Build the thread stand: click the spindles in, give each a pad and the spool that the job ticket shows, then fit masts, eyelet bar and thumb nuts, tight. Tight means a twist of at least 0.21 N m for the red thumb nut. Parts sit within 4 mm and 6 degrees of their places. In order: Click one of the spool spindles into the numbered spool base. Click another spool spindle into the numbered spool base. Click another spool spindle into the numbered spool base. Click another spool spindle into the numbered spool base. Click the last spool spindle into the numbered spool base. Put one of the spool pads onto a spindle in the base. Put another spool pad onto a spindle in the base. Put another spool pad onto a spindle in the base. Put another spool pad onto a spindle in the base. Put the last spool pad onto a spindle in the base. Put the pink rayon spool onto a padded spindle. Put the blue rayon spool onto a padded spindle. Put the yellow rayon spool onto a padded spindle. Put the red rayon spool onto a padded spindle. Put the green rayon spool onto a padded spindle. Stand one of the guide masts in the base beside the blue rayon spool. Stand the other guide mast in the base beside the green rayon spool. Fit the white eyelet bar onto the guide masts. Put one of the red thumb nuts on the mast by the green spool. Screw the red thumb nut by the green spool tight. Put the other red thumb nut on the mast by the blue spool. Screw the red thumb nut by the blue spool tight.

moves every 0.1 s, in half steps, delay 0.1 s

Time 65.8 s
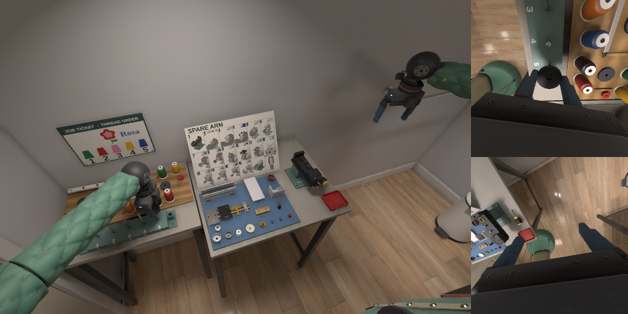C547 R656639426500600500599500513110e752599346 L422697359500600500494500600045e398612238

L501560496
L501556498e505530526
L501546498e506532519
L503530499e504526517
L504518495
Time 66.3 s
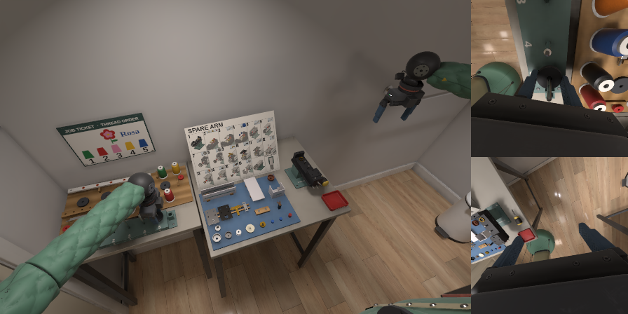C547 R655639426500600500599500513110e752599346 L422712359500600500494500600045e399617241

L503504499
hold
hold
hold
L501496498500500500511
hold
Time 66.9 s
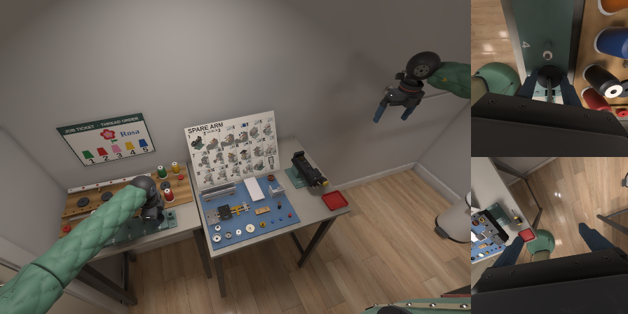C547 R656639426500600500599500513110e752599346 L422715359500600500494500600044e399618241

hold
hold
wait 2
L503472497
L503446499
L502408501
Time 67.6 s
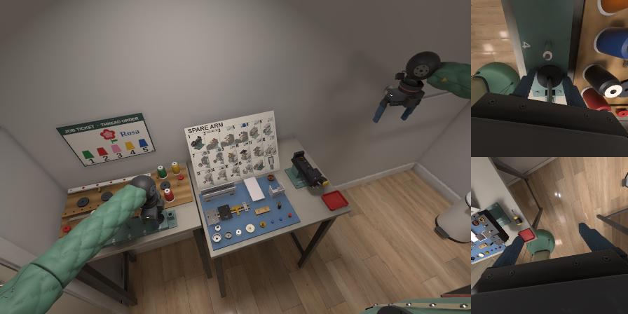C547 R655639426500600500599500513110e752599346 L422713359500600500494500600055e399617241

L502386507500504500500
L498382533500506500500
L498408568500508500500
L496460601500508500500
L492516617500508500500
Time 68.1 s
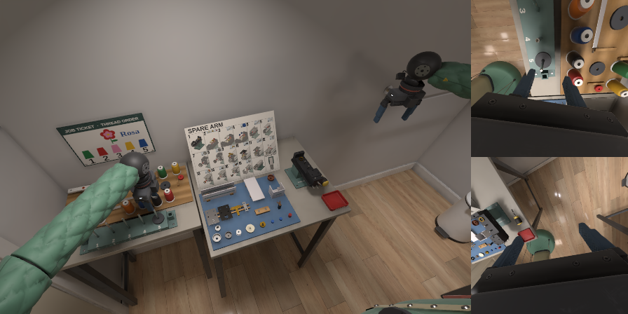C547 R656639426500600500599500513110e752599345 L422688366500600500498500600055e399614243

L494550624500508500500e539598628
L494562618500508500500e546586628
L497574606501508503500
L497582587501506503500
L500574556501504503500
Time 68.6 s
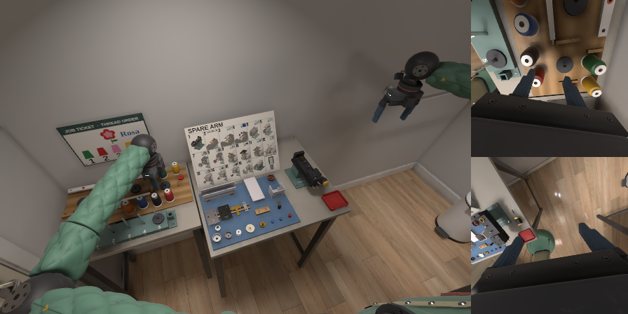C547 R655639427500600500599500513110e752599346 L419700396501600499505501600055e407634269

L501558526
L500532506
hold
hold
L501496498
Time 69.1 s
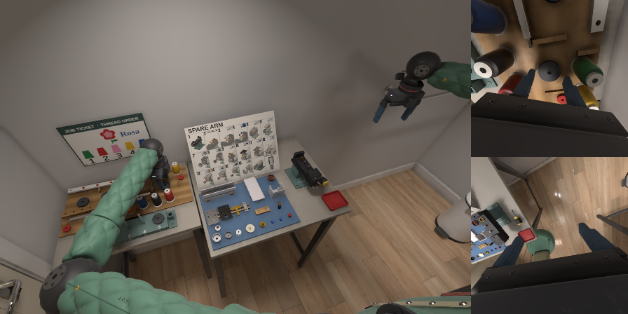C547 R656639426500600500599500513110e753599345 L419712404500600500506500600055e412642278

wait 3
L501496498
hold
L501496498
hold
hold
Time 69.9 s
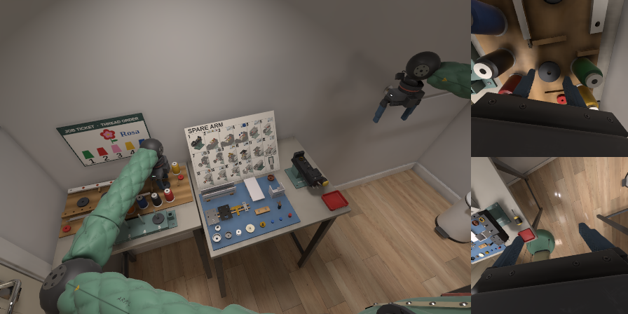C547 R656639426500600500599500513110e752599345 L419712404500600500506500600055e412642278

L501512498500502500500
L501526498
L503530497
L503518499
hold
L501500498
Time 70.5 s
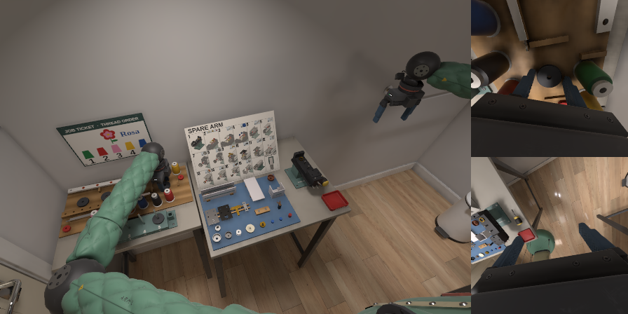C547 R655639426500600500599500513110e752599345 L419718404500600500507500600055e413644278

hold
L501496496500500500485
hold
hold
hold
hold
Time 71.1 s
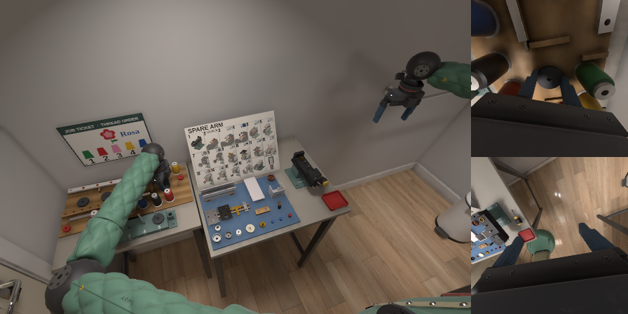C547 R656639426500600500599500513110e752599345 L419718404500600499507501600044e413644278

hold
L501472498
L500446494
L497412475e483466487
L493396450e472452466
L484400417e464442437
L479426392
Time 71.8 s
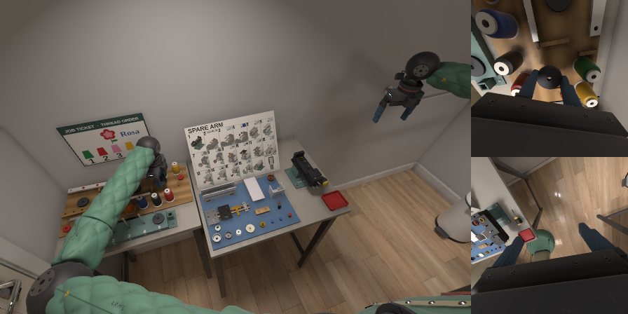C547 R655639426500600500599500513110e752599345 L417704400499600500507500600044e409637272

L473452372
L473470366
L475484367
L476490376
L483500404
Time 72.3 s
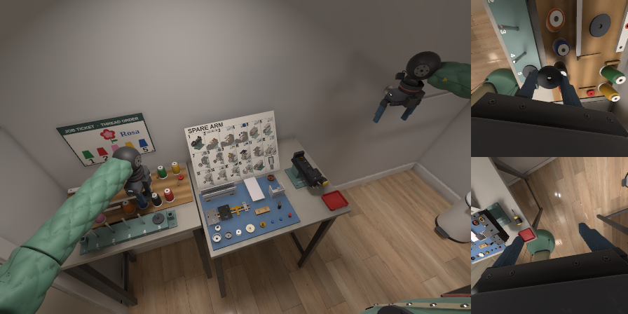C547 R655639426500600500599500513110e752599345 L411692369499600500507500600044e399616244

L488506436
L496506466
hold
hold
hold
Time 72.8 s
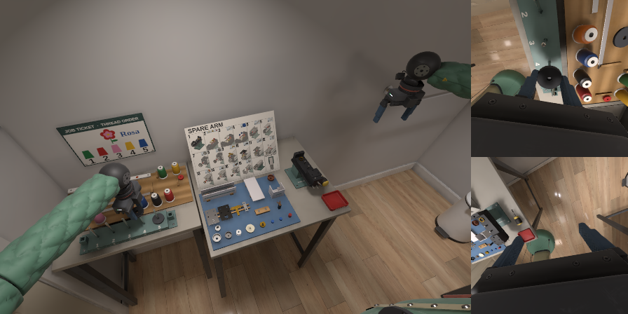C547 R656639426500600500599500513110e752599346 L408693355500600500507500600044e398604233

hold
hold
L503496497
L503496497
hold
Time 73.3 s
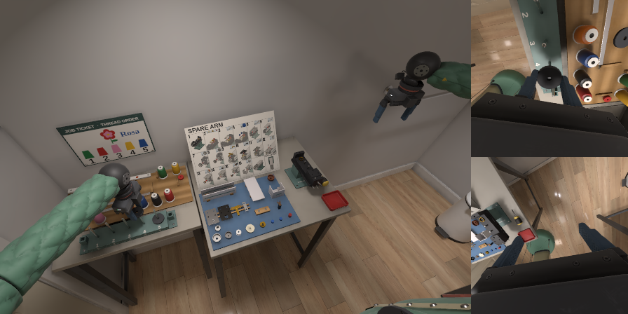C547 R656639426500600500599500513110e752599345 L408693354500600500507500600044e398603233

hold
L501502498
L501506498
L501512498
L503514499
L503526499
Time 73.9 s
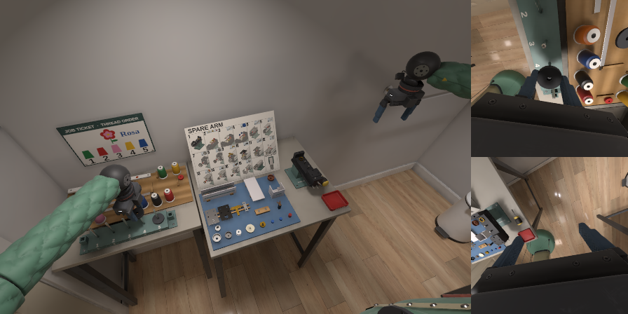C547 R656639426500600500599500513110e752599346 L408696354500600499507501600044e398604233

L503538499
L503552499
L503556497
L503556497
L503546497
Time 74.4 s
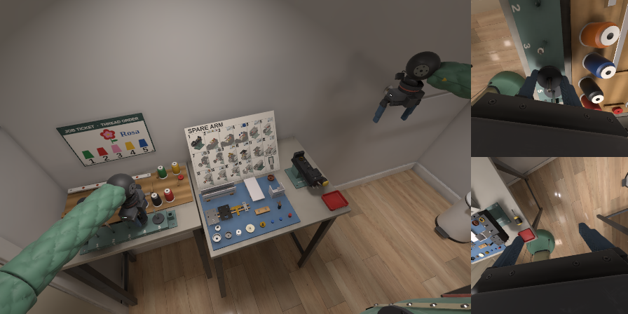C547 R655639426500600500599500513110e752599346 L408708355500600499507501600044e398609235

L501532496
L501516496
L503506499
hold
hold
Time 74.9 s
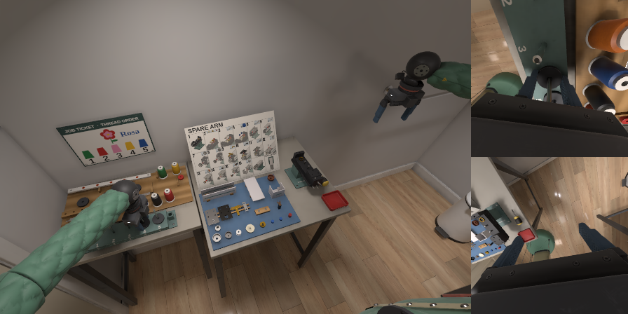C547 R656639426500600500599500513110e752599345 L408715355500600500507500600044e398613237

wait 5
L503498499500500500512
hold
hold
L501496498
hold
hold
hold
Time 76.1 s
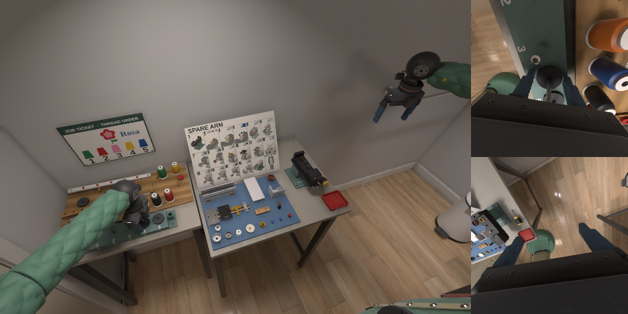C547 R656639426500600500599500513110e752599346 L408715355500600499507501600056e399613237

L501476498
L501454498
L501420498
L502400501
L494388517
L483394539
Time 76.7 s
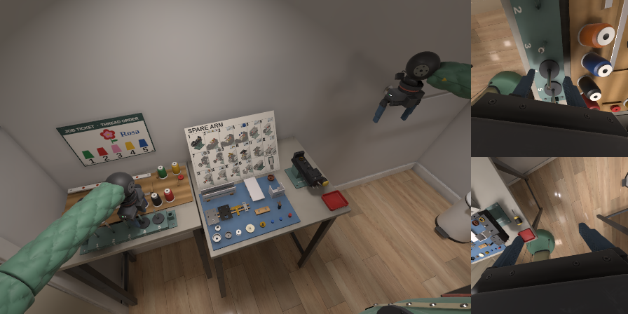C547 R655639426500600500599500513110e752599345 L408702355500600499507501600056e398607234

L466440566
L455490590e512584588
L451534601e519596603
L453550598
L457560593
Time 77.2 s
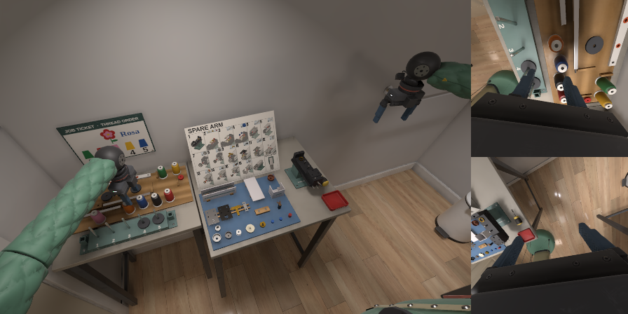C547 R655639427500600500599500513110e752600346 L398693375501600499507501600056e401622251

L458560589
L459562585
L462560578
L473552556
L483540534
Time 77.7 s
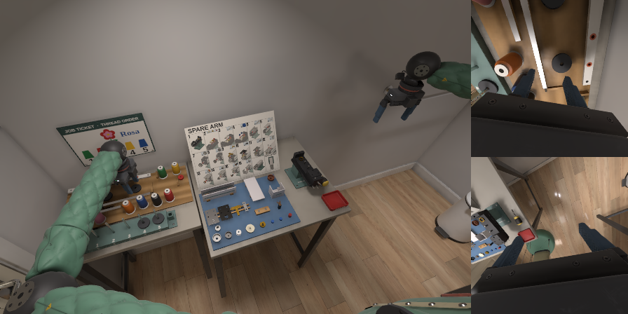C547 R656639426500600500599500513110e752599345 L388707395501600499507501600056e407635270

L492520514
hold
L501496498502500501500
hold
L501500498
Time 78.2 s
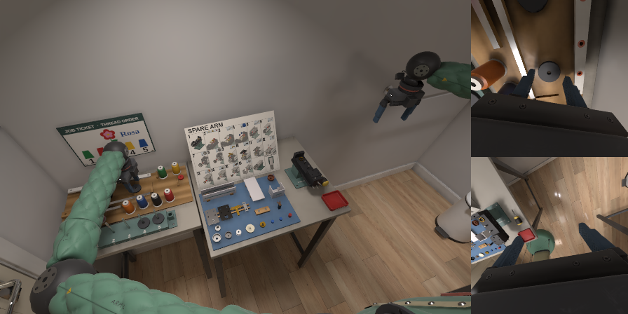C547 R656639426500600500599500513110e753599345 L385712400500600500507500600056e410639276

L501512498502500501500
L501524496
L501526496
L501518496
L503508497
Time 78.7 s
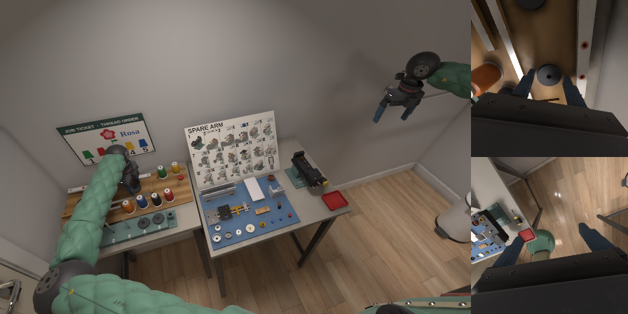C547 R655639426500600500599500513110e752599345 L385717400500600500507500600056e411641276

hold
hold
L503496499500500500485
hold
hold
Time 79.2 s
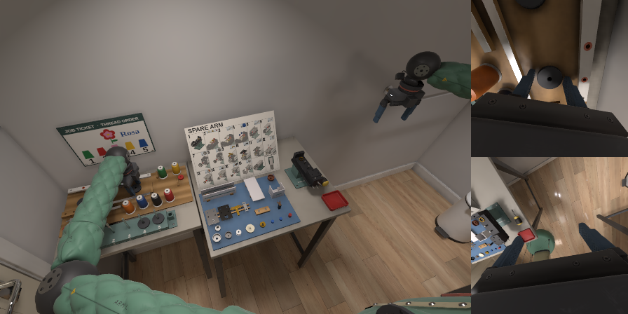C547 R656639426500600500599500513110e752599345 L385718400500600500507500600047e411641276

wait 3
L501474496
L504448491e496482505
L508418469e481462476
L512406440
L515416409
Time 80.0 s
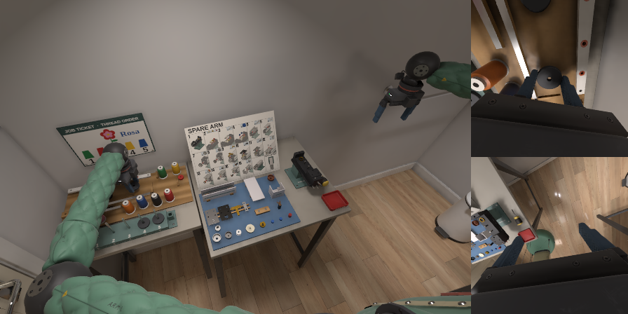C547 R655639426500600500599500513110e753599345 L386708396500600500507500600046e407633269

L520432386
L524454372
L526464369
L524474372
L524478379
